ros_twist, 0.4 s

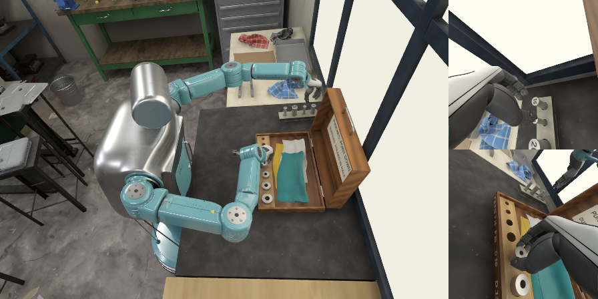R 487 80 53, 1 3 -100, 59 80 3, 20, tips 15 27 124, 21 63 126, 4 63 125. L 729 397 135, 0 0 -100, -82 -57 0, 36, tips 15 -21 125, 21 -72 126, 4 -72 125. Base. Camera 461 -613 1005, -13 63 -77, 99 5 -12

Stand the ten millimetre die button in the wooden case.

right_twist: {linear: {x: 0.002, y: 0.001, z: -0.014}, angular: {x: 0.00, y: 0.00, z: 0.00}}
right_gripper: {position: 0.006}
right_thumb: {thumb_x: 0.000, thumb_y: 0.000, thumb_z: 0.000}
right_index: {index_x: 0.000, index_y: 0.000, index_z: 0.000}
right_middle: {middle_x: 0.000, middle_y: 0.000, middle_z: 0.000}
left_twist: {linear: {x: 0.000, y: 0.000, z: 0.000}, angular: {x: 0.00, y: 0.00, z: 0.00}}
left_gripper: {position: 0.036}
left_thumb: {thumb_x: 0.000, thumb_y: 0.000, thumb_z: 0.000}
left_index: {index_x: 0.000, index_y: 0.000, index_z: 0.000}
left_middle: {middle_x: 0.000, middle_y: 0.000, middle_z: 0.000}
cmd_vel: {linear: {x: 0.000, y: 0.000}, angular: {z: 0.000}}
